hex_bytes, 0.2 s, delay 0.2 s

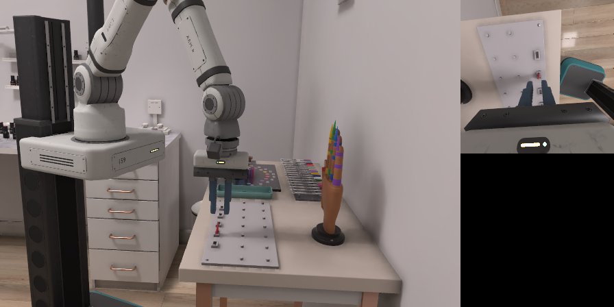R -13 299 789, 0 100 1, -100 0 5, 17. Base. Camera 361, 1 22 98, 100 -3 0

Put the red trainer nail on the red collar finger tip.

80180182A800800800D77800800800
